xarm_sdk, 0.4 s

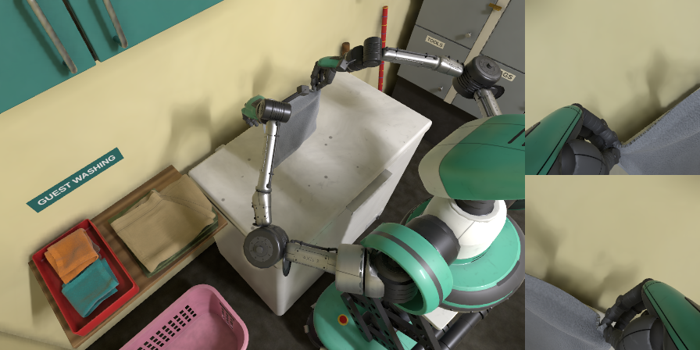R 606 -79 1146, 11 24 -96, 99 6 13, 0, tips 15 47 121, 23 56 126, 4 54 124, -13 50 122, -28 52 109. L 605 146 1143, 13 -19 -97, -99 5 -14, 0, tips 17 -52 120, 21 -60 126, 4 -53 124, -12 -51 122, -28 -52 109. Base. Camera 13 567 1906, 47 -32 -83, -61 -79 -4
right.set_servo_cartesian([606.0, -79.4, 1145.5, 172.2, -13.5, 95.2])
right.set_gripper_position(0)
right.move_thumb(15.4, 46.9, 121.4)
right.move_index(22.8, 56.0, 125.6)
right.move_middle(4.1, 54.1, 124.0)
right.move_ring(-12.6, 49.8, 121.7)
right.move_little(-27.5, 52.2, 109.3)
left.set_servo_cartesian([604.7, 146.0, 1143.3, -172.0, -10.3, -94.2])
left.set_gripper_position(0)
left.move_thumb(16.5, -51.8, 119.9)
left.move_index(20.9, -60.1, 126.1)
left.move_middle(4.2, -52.6, 124.1)
left.move_ring(-12.0, -50.7, 121.9)
left.move_little(-28.0, -52.5, 109.4)
base.move(0.0, 0.0, 0.0)

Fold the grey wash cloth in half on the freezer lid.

right.set_servo_cartesian([606.1, -81.9, 1145.3, 172.2, -13.6, 95.2])
right.move_thumb(21.3, 78.7, 101.2)
right.move_index(18.8, 31.7, 113.6)
right.move_middle(4.9, 44.9, 119.6)
right.move_ring(-12.6, 49.7, 121.7)
left.set_servo_cartesian([604.4, 144.4, 1143.5, -172.0, -10.1, -94.2])
left.move_thumb(20.9, -78.8, 101.3)
left.move_index(19.4, -34.5, 114.5)
left.move_middle(5.2, -44.2, 119.6)
left.move_ring(-12.0, -51.4, 121.9)
left.move_little(-27.9, -52.5, 109.4)
base.move(-2.4, 49.3, -0.4)
